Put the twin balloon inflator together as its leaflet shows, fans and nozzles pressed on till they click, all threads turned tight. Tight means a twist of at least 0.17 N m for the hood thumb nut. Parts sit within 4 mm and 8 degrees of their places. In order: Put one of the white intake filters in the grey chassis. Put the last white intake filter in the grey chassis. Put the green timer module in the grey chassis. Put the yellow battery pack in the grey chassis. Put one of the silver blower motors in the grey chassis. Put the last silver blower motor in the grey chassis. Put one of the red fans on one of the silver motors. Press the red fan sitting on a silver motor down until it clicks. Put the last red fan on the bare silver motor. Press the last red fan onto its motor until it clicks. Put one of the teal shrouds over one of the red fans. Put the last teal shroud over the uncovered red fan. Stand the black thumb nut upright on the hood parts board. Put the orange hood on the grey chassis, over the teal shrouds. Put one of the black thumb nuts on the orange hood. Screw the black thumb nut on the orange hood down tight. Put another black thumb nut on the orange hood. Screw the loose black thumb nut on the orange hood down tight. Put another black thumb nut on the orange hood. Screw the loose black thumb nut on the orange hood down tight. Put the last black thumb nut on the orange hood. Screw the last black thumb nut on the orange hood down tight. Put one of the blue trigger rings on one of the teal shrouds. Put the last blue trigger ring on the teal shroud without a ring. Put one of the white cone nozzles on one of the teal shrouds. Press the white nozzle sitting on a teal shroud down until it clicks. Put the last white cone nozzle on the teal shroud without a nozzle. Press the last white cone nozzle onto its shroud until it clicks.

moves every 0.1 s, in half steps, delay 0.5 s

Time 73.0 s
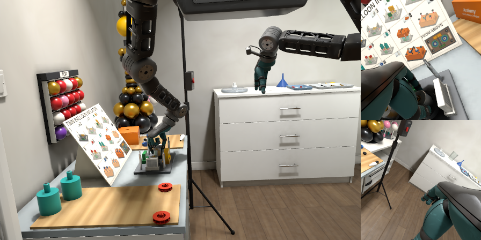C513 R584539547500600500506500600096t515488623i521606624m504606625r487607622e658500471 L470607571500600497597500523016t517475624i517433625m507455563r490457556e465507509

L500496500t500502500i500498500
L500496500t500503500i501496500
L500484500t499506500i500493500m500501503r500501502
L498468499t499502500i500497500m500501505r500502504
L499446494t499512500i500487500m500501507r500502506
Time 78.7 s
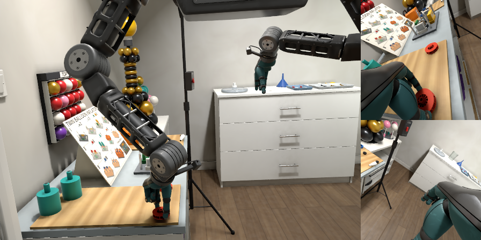C513 R584539547500600500506500600096t515488623i521606624m504606625r487607622e658500471 L482610445499600499550500413027t515483624i516426626m506457568r490460560e437503455

L483468624500474500500e477478540
L483468624502474501500e483482541
L483466624502474501500e489484540
L483466624502474501500e491488540
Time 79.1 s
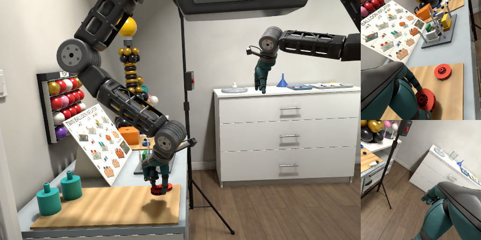C513 R584539547500600500506500600096t515488623i521606624m504606625r487607622e658500471 L478603469499600500565500424027t515483624i516426626m506457565r490459557e428498464

L484468622500474500500e496492540
L484468622500472500500e500496540
L483468624500472500500e506498542
L482470621500474500500
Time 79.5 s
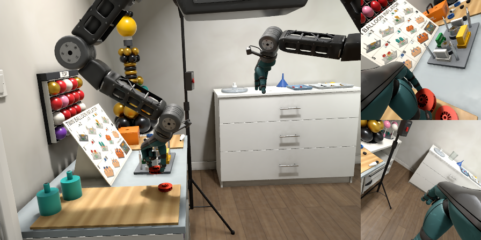C513 R584539547500600500506500600096t515488623i521606624m504606625r487607622e658500471 L475596496499600500578500438027t515483624i516426626m506456563r490458556e423494473

L483478612502478501500
L486494596502480501500
L492526564500486500500
L497554531
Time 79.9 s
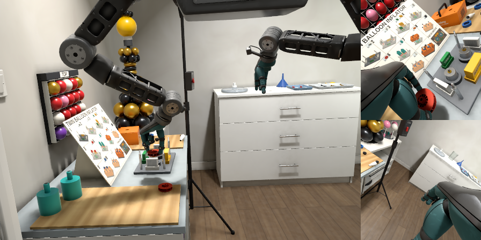C513 R584539547500600500506500600096t515488623i521606624m504606625r487607622e658500471 L471588522500600500589500455027t515483624i516426626m506456563r490458556e422492482

L500558507e527520510
L500544500
L499522502
hold
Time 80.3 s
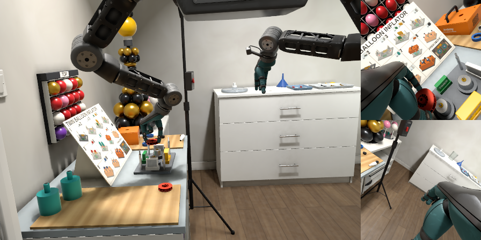C513 R584539547500600500506500600096t515488623i521606624m504606625r487607622e658500471 L468585545500600500595500470027t515483624i516426626m506456563r490458556e426493490

hold
hold
L500500500500498500500
L500504500
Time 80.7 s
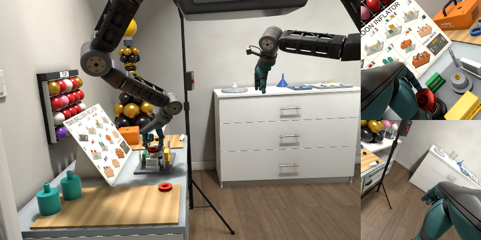C513 R584539547500600500506500600096t515488623i521606624m504606625r487607622e658500471 L468596547500600500596500471027t515483624i516426626m506456563r490458556e432498492

L501510498
L501512498501500498500
L500510500
L500506500
hold
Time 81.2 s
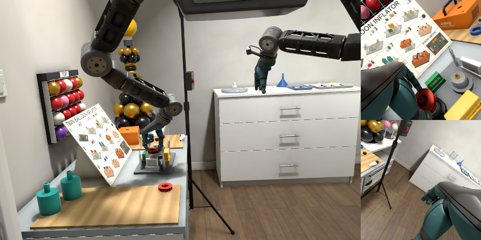C513 R584539547500600500506500600096t515488623i521606624m504606625r487607622e658500471 L468596547500600500596500471027t515483624i516426626m506456563r490458556e433498492

L500502500
L502502501
hold
L501500503
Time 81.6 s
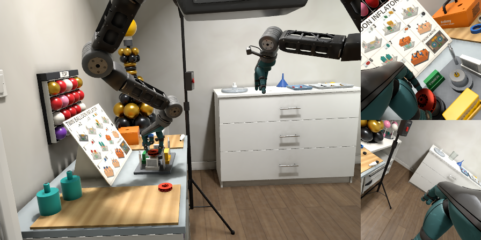C513 R584539547500600500506500600096t515488623i521606624m504606625r487607622e658500471 L468598547501600500596499471027t515483624i516426626m506456563r490458556e433499492

L498500503
L497502501
Lt503482497r500499499
L498502499
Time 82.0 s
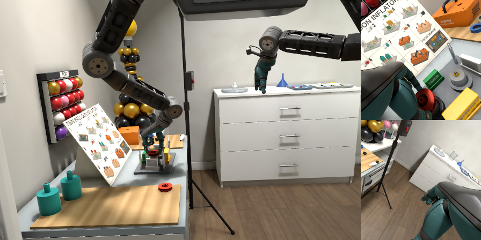C513 R584539547500600500506500600096t515488623i521606624m504606625r487607622e658500471 L468599547501600500596499471027t515483624i516426626m506456563r490458556e434499492

L500504500
L500506500
hold
hold
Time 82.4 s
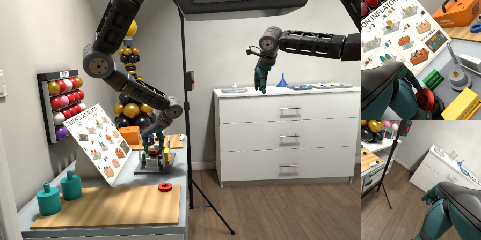C513 R584539547500600500506500600096t515488623i521606624m504606625r487607622e658500471 L468599547501600500596499471027t515483624i516426626m506456563r490458556e434499492

hold
Lt501491499i501509499
Lt499500500i500501500
Lt500502500i500498500
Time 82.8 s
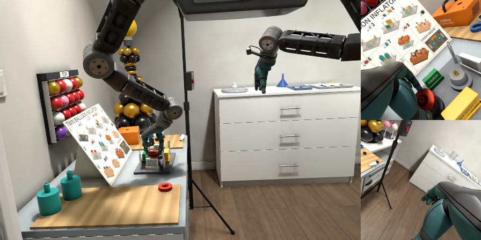C513 R584539547500600500506500600096t515488623i521606624m504606625r487607622e658500471 L468600547501600500596499471027t515483624i516426626m506456563r490457556e434500492

Lt500504500i500496500
Lt500508500i500490500m500501503r500501502
Lm500500506r500502506
Lt500503500i500495500m500501507r500503507
Lm500500506r500502506
L502498501m500500505r500501505
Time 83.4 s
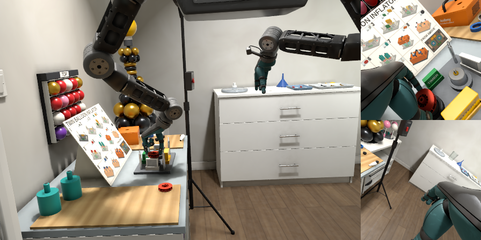C513 R584539547500600500506500600096t515488623i521606624m504606625r487607622e658500471 L468600547501600500596499471030t515485625i515424626m506456563r490457556e434500492

L502496501r500500503
L500486500m500500502
L498472499
L500472500499500502500t500489500i500510500m500500501r500500501
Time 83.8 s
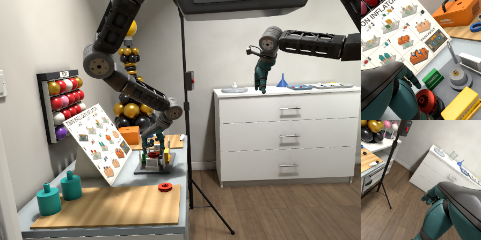C513 R584539547500600500506500600096t515488623i521606624m504606625r487607622e658500471 L468600547501600500596499471041t515492625i515415626m506456569r490459561e434500492

L502482501
L503494502t500490500i500510500
Lt500491500i500507500
L500502500t500498500i500507500
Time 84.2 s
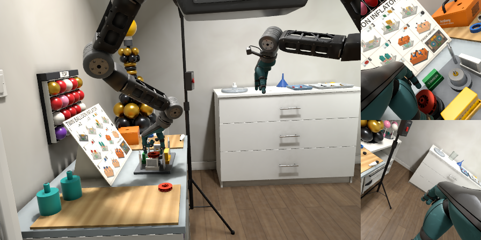C513 R584539547500600500506500600096t515488623i521606624m504606625r487607622e658500471 L468599547501600500596499471040t515491625i515415626m506456573r490460565e434499492

Lt500497500
L500504500t500497499i500505499
L500504500t500491498i500509498m500500498r500500498
L500506500t500498500i499500500m499500500r500500499
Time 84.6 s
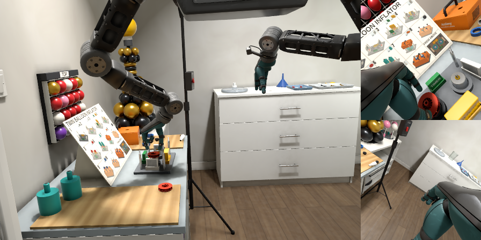C513 R584539547500600500506500600096t515488623i521606624m504606625r487607622e658500471 L468595547500600500596500471025t515481625i515425626m506456574r490460566e432498492

L501508498r500499500
L501512498m500500501r500500501
L502514497i500498500
L500516496
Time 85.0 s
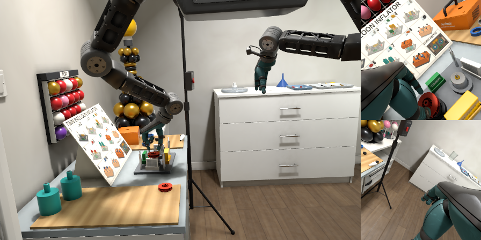C513 R584539547500600500506500600096t515488623i521606624m504606625r487607622e658500471 L468595547500600500596500471017t515477625i516432626m506456574r490460566e432498492

L500516496
L500518496
L502520494
L502522494
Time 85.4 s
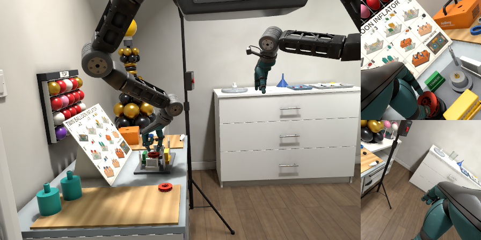C513 R584539547500600500506500600096t515488623i521606624m504606625r487607622e658500471 L468597547500600500596500471014t515474624i515433626m506456574r490459566e433499492

hold
Li500498501
Lt501499500i500497501
hold
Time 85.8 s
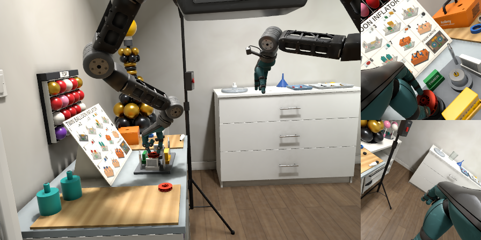C513 R584539547500600500506500600096t515488623i521606624m504606625r487607622e658500471 L468599546500600500596501472015t515475625i515433625m506456574r490460566e434500491

L500514496e503500507
L501502498t501498500i500496501
L499486502500500500500t502512500i501482501
L499472502t501522500i501472500
L499450502t500518500i501482499
L500430500i500495499
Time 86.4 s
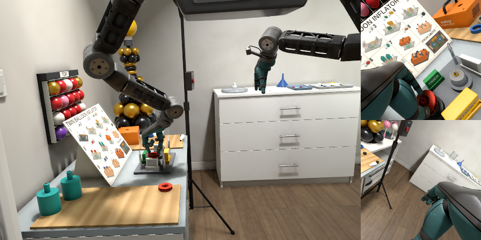C513 R584539547500600500506500600096t515488623i521606624m504606625r487607622e658500471 L468599547500600500596501472016t514475624i515433625m506456574r490460566e435500491

L502428489t499502500i499503500
L507448471i499503500e474478493
L514484440e484490485
L522520410
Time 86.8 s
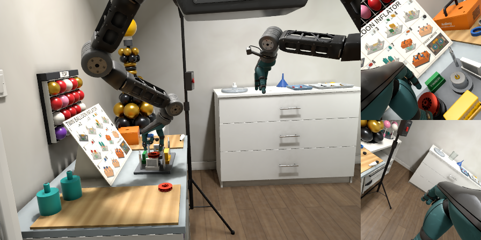C513 R584539547500600500506500600096t515488623i521606624m504606625r487607622e658500471 L468595547500600500596501472040t516489625i516411626m506456574r490460566e433499492

L526546388
L529554383
L528554385e516524460
L528554382e520524461
